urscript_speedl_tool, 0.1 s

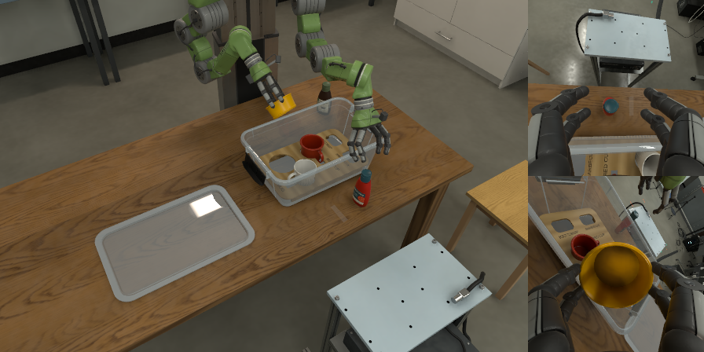R 47 923 1252, 53 66 -54, -13 -56 -82, 94, tips 19 -56 147, 18 54 147, -18 53 147, -18 -54 147. L 341 952 1007, 19 82 -53, -86 -12 -50, 77, tips 18 47 146, 18 -46 147, -18 -47 147, -18 47 147. Base. Camera 1939, 0 72 69, 100 0 0

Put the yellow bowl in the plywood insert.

speedl(in_tool([-0.016, 0.143, 0.200, 0.13, -0.35, 0.28]), a=5) # right
rq_move(95) # right
set_thumb([0.000, 0.000, 0.000]) # right
set_index([0.000, 0.000, 0.000]) # right
set_middle([0.000, 0.000, 0.000]) # right
set_ring([0.000, 0.000, 0.000]) # right
speedl(in_tool([0.000, 0.000, 0.000, 0.00, 0.00, 0.00]), a=5) # left
rq_move(98) # left
set_thumb([0.000, 0.000, 0.000]) # left
set_index([0.000, 0.000, 0.000]) # left
set_middle([0.000, 0.000, 0.000]) # left
set_ring([0.000, 0.000, 0.000]) # left
set_base([0.000, 0.000, 0.00])
